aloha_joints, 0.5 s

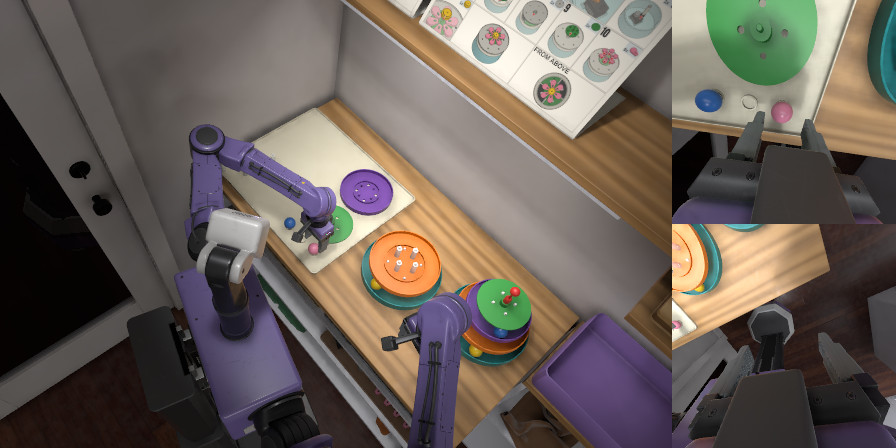R joints 152 52 67 109 2 -132 104, 370 -206 366, 0 0 -100, 0 -100 0, 94. L joints 127 78 49 135 -59 -97 99, 367 274 74, 1 -1 -100, 26 -96 1, 54. Torso joints 742. Base. Camera 5 -383 1367, 29 45 -84, 90 -43 8
[2.212, 1.364, 0.857, 2.352, -1.024, -1.701, 1.724, 0.57, 2.656, 0.907, 1.177, 1.909, 0.042, -2.311, 1.820, 1.00, 0.742, 0.000, 0.000, 0.000]

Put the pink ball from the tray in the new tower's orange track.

[2.189, 1.365, 0.840, 2.352, -1.068, -1.672, 1.714, 0.57, 2.656, 0.906, 1.177, 1.910, 0.041, -2.311, 1.820, 1.00, 0.742, 0.000, 0.000, 0.000]
